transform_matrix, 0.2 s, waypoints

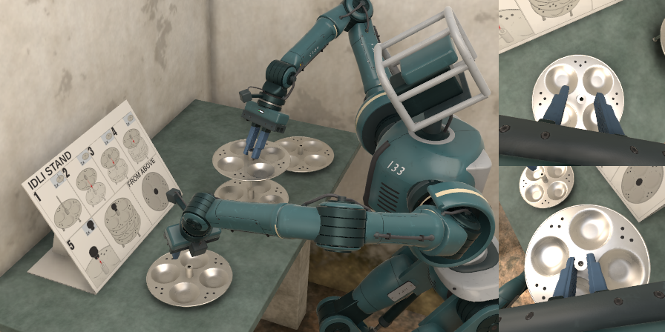R 409 -192 175, 38 33 -87, 66 -76 0, 17. L 588 73 90, 18 -47 -86, -94 -34 -1, 40. Base. Camera 572 1268 1090, -9 -83 -55, -99 11 0
right matrix: 0.654 0.656 0.377 0.409 0.567 -0.755 0.328 -0.192 0.500 0.000 -0.866 0.175; gripper: 0.017
left matrix: 0.292 -0.939 0.180 0.588 -0.811 -0.343 -0.474 0.073 0.507 -0.008 -0.862 0.090; gripper: 0.040
base: 0.000 0.000 0.000

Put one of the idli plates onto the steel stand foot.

right matrix: 0.654 0.656 0.377 0.409 0.568 -0.755 0.328 -0.192 0.499 0.000 -0.866 0.174; gripper: 0.000
left matrix: 0.292 -0.939 0.180 0.588 -0.811 -0.343 -0.473 0.074 0.506 -0.008 -0.862 0.090
